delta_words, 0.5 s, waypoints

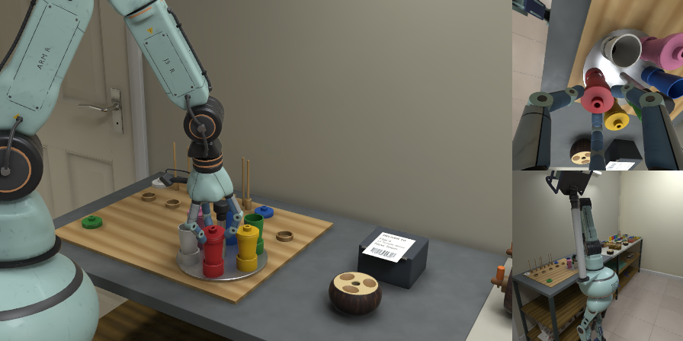R -87 563 1154, 4 99 12, 66 -12 74, 45, tips 0 -31 146, 26 15 146, -27 14 146. Base. Camera 683, 0 35 94, 100 -1 0

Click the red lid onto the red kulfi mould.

R down 6 away 4 tipnear 1 tipleft 1 close 15t500512496i485492494m516492494 B499500500
